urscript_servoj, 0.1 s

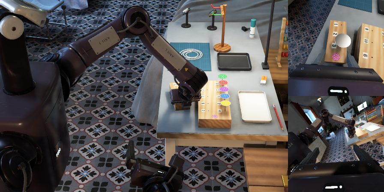R joints 33 62 -26 122 -42 45 -91, 388 -50 285, -14 99 -7, 90 10 -42, 110. L joints -64 141 15 83 -69 -2 48, 451 582 28, -14 68 -72, 98 21 0, 60. Torso joints 652. Camera 468 -921 1014, -9 84 -54, 100 9 -4
servoj([0.5685, 1.0842, -0.4613, 2.1372, -0.7347, 0.7941, -1.5884]) # right
rq_move(0) # right
servoj([-1.1139, 2.4581, 0.2586, 1.4420, -1.1971, -0.0408, 0.8331]) # left
rq_move(116) # left
set_torso([0.652])

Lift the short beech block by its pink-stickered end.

servoj([0.5669, 1.0855, -0.4601, 2.1381, -0.7337, 0.7947, -1.5882]) # right
servoj([-1.0960, 2.4560, 0.2561, 1.4546, -1.2059, -0.0399, 0.8306]) # left
rq_move(140) # left
